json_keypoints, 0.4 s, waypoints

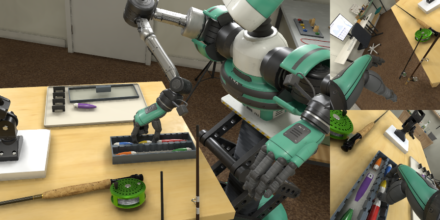R 439 -55 761, 0 1 -100, 96 -30 0, 25, tips 16 19 124, 15 75 125, 6 45 64, -10 42 58, -22 41 52. L 387 400 968, 0 1 -100, -100 0 0, 96, tips 15 12 123, 21 -106 124, 4 -106 125, -13 -107 122, -28 -104 102. Base. Camera 867 733 1428, -45 -73 -52, -87 48 9
{"right": {"points": [439.3, -55.5, 880.9, 417.3, -48.1, 761.0, 460.7, -61.5, 760.8], "thumb": [15.5, 19.2, 124.4], "index": [15.1, 74.5, 125.4], "middle": [6.2, 44.8, 64.5], "ring": [-10.3, 42.3, 57.6], "little": [-21.5, 41.4, 52.0]}, "left": {"points": [387.3, 398.9, 1087.6, 329.2, 400.0, 967.7, 445.2, 399.7, 967.5], "thumb": [15.1, 12.0, 123.1], "index": [21.1, -105.7, 124.2], "middle": [4.0, -106.2, 125.3], "ring": [-12.5, -106.9, 121.5], "little": [-28.1, -104.4, 102.2]}, "base": [0.0, 0.0, 0.000]}

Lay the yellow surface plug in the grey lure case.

{"right": {"points": [439.3, -55.5, 881.0, 415.5, -47.5, 761.1, 462.8, -62.2, 760.9], "thumb": [15.0, 16.7, 124.4], "index": [15.1, 77.0, 125.5], "middle": [6.2, 44.9, 64.5], "ring": [-10.4, 42.6, 57.6], "little": [-20.7, 40.7, 52.5]}, "left": {"points": [387.3, 398.8, 1087.6, 329.1, 399.9, 967.7, 445.1, 399.6, 967.6]}, "base": [-0.1, -0.1, 0.000]}
